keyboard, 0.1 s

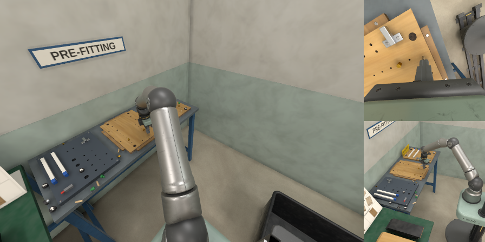R -226 636 666, 0 100 -2, 52 -2 -86, 0. Base. Camera 673, 0 63 77, 100 0 0

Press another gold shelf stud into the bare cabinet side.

> a14 r7 s16 k2 q1 j3 z21
